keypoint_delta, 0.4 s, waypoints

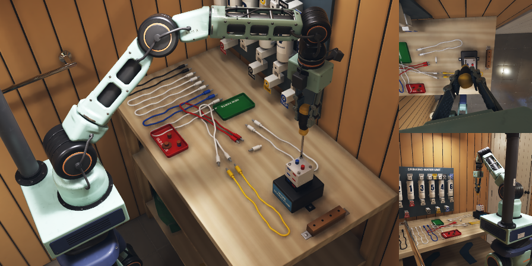R 206 881 928, 0 100 1, 68 1 -73, 28. Base. Camera 2037, -6 70 71, 100 9 0

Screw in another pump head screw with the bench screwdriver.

R499491501519501475486500522 B500500500
